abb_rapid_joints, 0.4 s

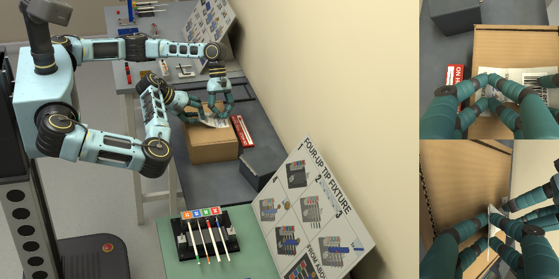R joints 69 13 -78 107 21 -98 81, 525 28 116, 77 -1 -64, 64 -1 77, 0, tips 19 -6 131, 19 8 131, -19 6 130, -19 -7 130. L joints 80 16 -68 55 97 -81 34, 603 24 110, 0 -53 -85, -100 1 -1, 0, tips 19 4 131, 19 -7 131, -19 -7 130, -19 4 130. Torso joints 669. Base. Camera 227 -1380 1157, 18 76 -62, 98 -22 2
T_ROB_R: MoveAbsJ [68.8,12.8,-78.5,106.9,20.6,-98.2,81.3], vmax, fine, tool0;
T_ROB_R: g_MoveTo 0.0;
T_ROB_R: Set_thumb [18.5,-5.6,131.4];
T_ROB_R: Set_index [18.6,7.7,130.5];
T_ROB_R: Set_middle [-18.6,6.5,130.0];
T_ROB_R: Set_ring [-18.6,-6.8,130.3];
T_ROB_L: MoveAbsJ [79.6,16.5,-68.0,54.5,96.7,-80.7,33.8], vmax, fine, tool0;
T_ROB_L: g_MoveTo 0.0;
T_ROB_L: Set_thumb [18.6,4.1,130.7];
T_ROB_L: Set_index [18.6,-7.1,130.7];
T_ROB_L: Set_middle [-18.6,-6.9,130.2];
T_ROB_L: Set_ring [-18.6,4.2,130.2];
Set_torso [669.0];
Set_base [0.0,0.0,0.0];

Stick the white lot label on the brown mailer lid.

T_ROB_R: MoveAbsJ [68.9,12.8,-78.2,106.9,21.0,-98.4,81.0], vmax, fine, tool0;
T_ROB_R: g_MoveTo 29.8;
T_ROB_R: Set_thumb [18.5,-26.4,130.4];
T_ROB_R: Set_index [18.6,20.6,130.3];
T_ROB_R: Set_middle [-18.6,20.4,130.9];
T_ROB_R: Set_ring [-18.6,-27.2,130.2];
T_ROB_L: MoveAbsJ [78.8,16.1,-68.2,54.0,96.5,-80.1,33.4], vmax, fine, tool0;
T_ROB_L: g_MoveTo 0.3;
T_ROB_L: Set_thumb [18.5,2.0,129.6];
T_ROB_L: Set_index [18.6,-3.0,128.9];
T_ROB_L: Set_middle [-18.6,-3.9,128.8];
T_ROB_L: Set_ring [-18.6,1.1,129.1];
Set_torso [668.0];
Set_base [-0.1,0.1,0.0];
